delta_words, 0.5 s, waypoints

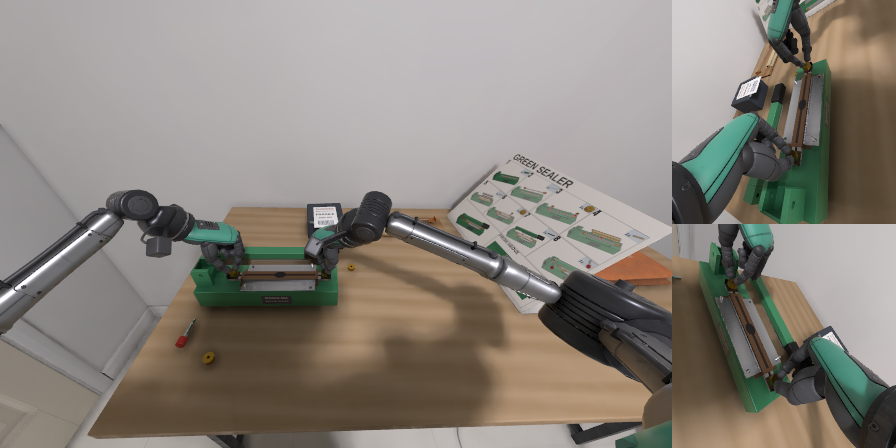R -12 398 364, 0 100 -1, -62 1 79, 0, tips 15 38 124, 16 56 126, 6 43 74, -10 40 66, -21 39 60. L -234 398 359, -1 100 -1, -80 -1 -59, 0, tips 15 -38 124, 16 -56 126, 6 -44 74, -10 -40 66, -21 -39 60. Base. Head -12 29. Camera 496, 2 60 80, 100 -3 0

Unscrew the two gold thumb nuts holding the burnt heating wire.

R left 1 down 6 away 1 cw 48 open 1t500500500i500500500m500500498r500500500l500500500 L right 1 down 5 away 1 cw 48 tipright 1t500500500i500500500m500500498r500500499l500500500 B500500500
